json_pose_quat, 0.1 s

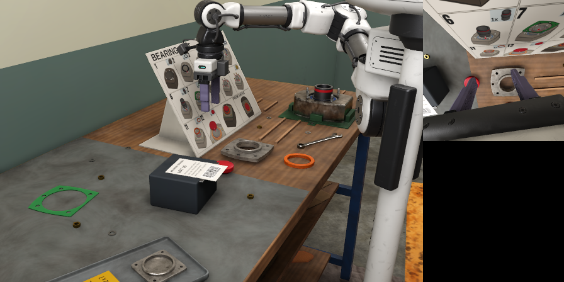R 668 117 991, -1 0 -100, 52 -86 0, 64. Base. Camera -245 845 1360, 72 -58 -38, -63 -78 0
{"arm": {"position": [0.668, 0.117, 0.991], "rotation": [0.000, 0.963, 0.269, -0.004], "gripper": 0.064}, "base": [0.000, 0.000, 0.000]}

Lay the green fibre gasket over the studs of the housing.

{"arm": {"position": [0.666, 0.177, 0.991], "rotation": [-0.001, 0.963, 0.269, -0.003]}}
